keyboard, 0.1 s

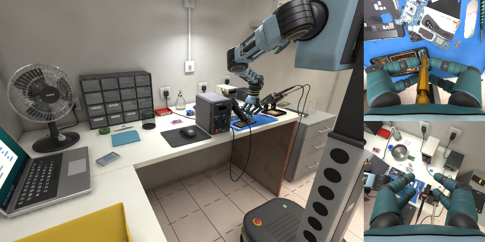R 574 46 1217, -51 77 39, 62 0 79, 35, tips 19 -26 131, 19 26 131, -19 26 131, -19 -26 131. L 425 426 1086, 0 100 1, 94 0 33, 13, tips 19 14 109, 19 -15 110, -19 -14 109, -19 14 109. Base. Camera 1214, -1 39 92, 100 2 0

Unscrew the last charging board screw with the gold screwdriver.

R> x1 L> x2 thumb 0 -2 0 index 0 3 0 middle 0 2 0 ring 0 -2 0
